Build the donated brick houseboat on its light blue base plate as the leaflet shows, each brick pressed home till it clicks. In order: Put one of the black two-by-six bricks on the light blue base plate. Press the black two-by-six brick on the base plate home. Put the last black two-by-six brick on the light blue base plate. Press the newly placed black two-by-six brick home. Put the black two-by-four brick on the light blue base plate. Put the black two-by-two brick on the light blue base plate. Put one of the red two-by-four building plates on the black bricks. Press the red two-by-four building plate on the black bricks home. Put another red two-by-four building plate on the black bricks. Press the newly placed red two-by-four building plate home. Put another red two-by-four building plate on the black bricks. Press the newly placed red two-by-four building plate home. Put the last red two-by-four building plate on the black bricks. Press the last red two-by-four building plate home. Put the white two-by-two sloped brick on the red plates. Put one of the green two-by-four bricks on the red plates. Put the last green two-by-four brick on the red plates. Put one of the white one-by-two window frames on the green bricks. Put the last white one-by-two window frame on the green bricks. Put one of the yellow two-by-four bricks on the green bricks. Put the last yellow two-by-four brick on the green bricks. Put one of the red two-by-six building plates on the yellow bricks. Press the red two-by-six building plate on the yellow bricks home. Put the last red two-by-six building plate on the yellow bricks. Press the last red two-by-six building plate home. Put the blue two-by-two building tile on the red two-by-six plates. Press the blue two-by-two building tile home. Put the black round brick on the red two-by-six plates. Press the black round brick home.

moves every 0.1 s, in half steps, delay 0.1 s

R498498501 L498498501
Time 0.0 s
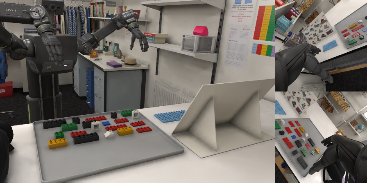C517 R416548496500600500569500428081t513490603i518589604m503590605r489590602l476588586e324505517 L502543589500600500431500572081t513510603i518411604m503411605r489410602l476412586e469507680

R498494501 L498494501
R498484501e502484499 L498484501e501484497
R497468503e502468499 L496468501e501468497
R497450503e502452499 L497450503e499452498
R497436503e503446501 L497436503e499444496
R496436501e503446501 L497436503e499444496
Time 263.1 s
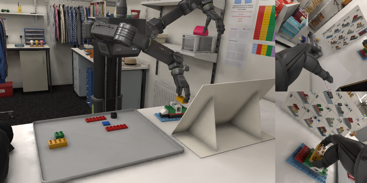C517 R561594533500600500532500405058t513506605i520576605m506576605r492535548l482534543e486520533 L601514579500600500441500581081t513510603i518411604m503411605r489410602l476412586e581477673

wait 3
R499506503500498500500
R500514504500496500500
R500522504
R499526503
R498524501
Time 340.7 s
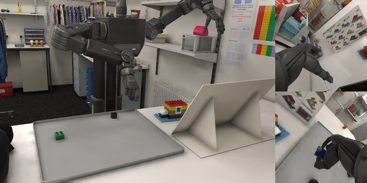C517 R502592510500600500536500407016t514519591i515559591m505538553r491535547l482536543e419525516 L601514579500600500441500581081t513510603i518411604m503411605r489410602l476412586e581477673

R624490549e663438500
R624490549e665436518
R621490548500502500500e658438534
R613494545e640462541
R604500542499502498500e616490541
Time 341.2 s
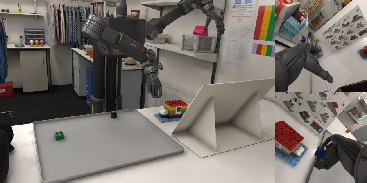C517 R528591520500600500535500406016t514519591i515558591m505538553r491535547l482536543e453513517 L601514579500600500441500581081t513510603i518411604m503411605r489410602l476412586e581477673

R584512536
R565522529
R539528517
R518528508
R503520503
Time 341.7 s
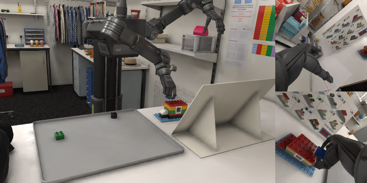C517 R544594526500600500534500406016t514519591i515559591m505538553r491535547l482536543e472514524 L601514579500600500441500581081t513510603i518411604m503411605r489410602l476412586e581477673

hold
R496502501
hold
hold
Rt503517493r500501500
hold
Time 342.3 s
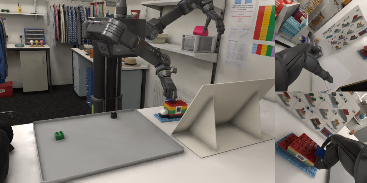C517 R545596527500600500534500406016t514519591i515559591m505538553r491535547l482536543e473517524 L601514579500600500441500581081t513510603i518411604m503411605r489410602l476412586e581477673

R496498500
R495498498500502500500
hold
hold
hold
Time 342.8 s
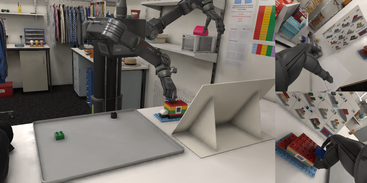C517 R544596526500600500534500406016t515519591i515558591m505538553r491536547l482536543e473517524 L601514579500600500441500581081t513510603i518411604m503411605r489410602l476412586e581477673

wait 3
R498506501507498491500
R502512499513496484500
R500518500513496484500
R499516498
R498512501
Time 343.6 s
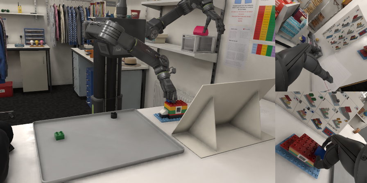C517 R545599526507600506535503407016t515519591i515558591m505538553r491536547l482536543e470519523 L601514579500600500441500581081t513510603i518411604m503411605r489410602l476412586e581477673

R498506501t500513495i501488495
Rt500505499i500496499
Rt500499500i500501500
Rt500498500
Rt500497500i500502500
